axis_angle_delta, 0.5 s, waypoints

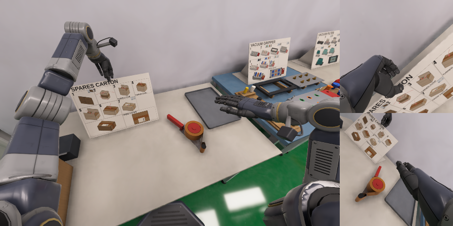R 400 -269 1013, 21 15 -97, 79 56 26, 30, tips 55 104 74, 27 143 97, 5 153 102, -17 145 98, -40 123 85. L 716 290 1034, -19 -3 -98, -97 -14 19, 30, tips 15 -24 125, 21 -69 125, 4 -70 125, -12 -70 122, -27 -72 109. Base. Head -3 47. Camera 113 -5 1381, 68 -4 -73, -5 -100 0

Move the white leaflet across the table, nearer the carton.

right position: 0.1 0.1 0.0; rotation: 0.16 0.11 0.98 0.8; gripper: 2.9; thumb: 0.0 0.0 0.0; index: 0.0 0.0 0.0; middle: 0.0 -0.1 0.1; ring: 0.0 0.0 0.0; little: 0.0 0.0 0.0
left position: -0.6 -0.2 -2.2; rotation: -0.10 1.00 0.01 3.8; gripper: 3.0; thumb: 0.0 0.0 0.0; index: 0.0 0.0 0.0; middle: 0.0 0.1 -0.1; ring: 0.0 0.0 0.0; little: 0.0 0.0 0.0
base: 0.0 0.0 0.0
